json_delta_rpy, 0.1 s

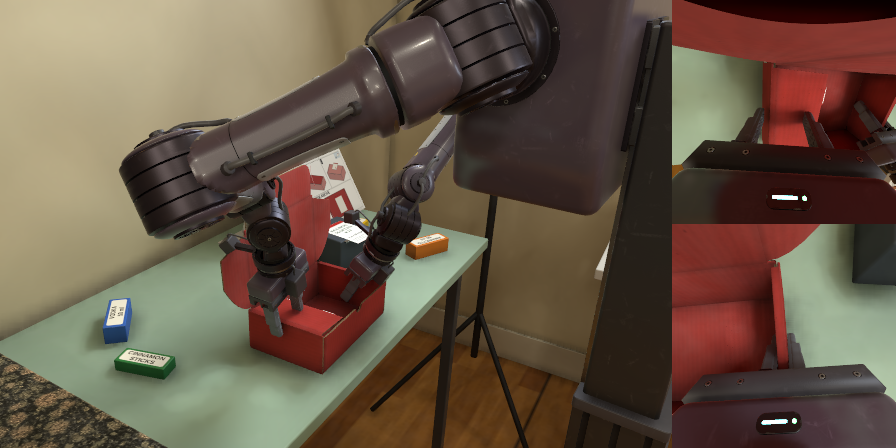R 438 -132 25, 49 5 -87, 10 -100 0, 9. L 424 82 78, 8 -27 -96, 9 -96 28, 56. Base. Camera -167 759 632, 54 -75 -39, -81 -59 1

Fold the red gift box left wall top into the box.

{"right": {"grip": 0.04}, "left": {"position": {"x": -0.9, "y": -0.1, "z": -3.8}, "rotation": {"roll": 2.2, "pitch": -2.4, "yaw": 0.4}, "grip": 0.54}}
